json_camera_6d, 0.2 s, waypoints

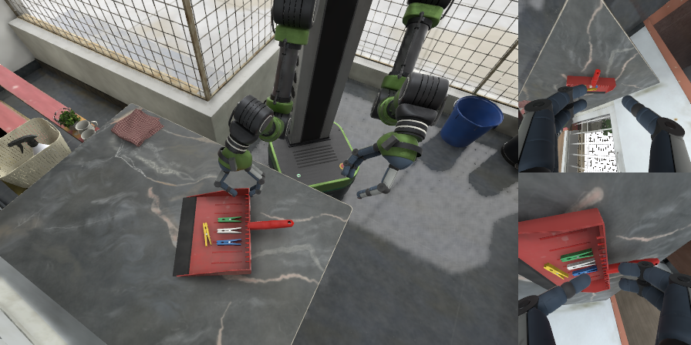R -43 64 758, 18 87 45, 98 -12 -14, 34, tips 0 -26 129, 12 25 131, -12 25 131. L 231 23 630, -59 64 50, 22 72 -66, 49, tips 0 34 146, 12 -33 147, -12 -33 146. Camera 767, -1 -54 -84
{"right": {"position": [-0.043, 0.064, 0.758], "rotation": [0.067, -0.469, 0.881, 0.982, -0.125, -0.141], "gripper": 0.034, "thumb": [0.000, -0.026, 0.129], "index": [0.012, 0.025, 0.131], "middle": [-0.012, 0.025, 0.131]}, "left": {"position": [0.231, 0.023, 0.630], "rotation": [0.777, 0.283, 0.562, 0.217, 0.718, -0.661], "gripper": 0.049, "thumb": [0.000, 0.034, 0.146], "index": [0.012, -0.033, 0.147], "middle": [-0.012, -0.033, 0.146]}}

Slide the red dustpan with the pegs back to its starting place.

{"right": {"position": [-0.040, 0.070, 0.767], "rotation": [0.067, -0.469, 0.881, 0.982, -0.125, -0.141], "gripper": 0.034, "thumb": [0.000, -0.026, 0.129], "index": [0.012, 0.025, 0.131], "middle": [-0.012, 0.025, 0.131]}, "left": {"position": [0.231, 0.023, 0.631], "rotation": [0.777, 0.283, 0.562, 0.217, 0.718, -0.662], "gripper": 0.050, "thumb": [0.000, 0.034, 0.145], "index": [0.012, -0.033, 0.147], "middle": [-0.012, -0.032, 0.146]}}
